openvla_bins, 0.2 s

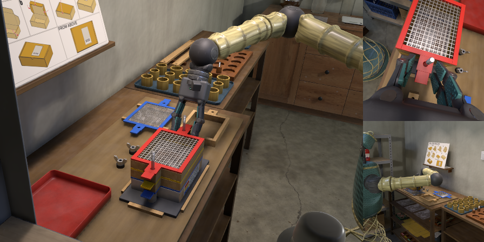R 12 23 1128, -23 97 0, -93 -22 29, 50. Base. Camera 675, 6 -88 -48

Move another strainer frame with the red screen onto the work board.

128 128 128 128 128 128 22 128 128 128
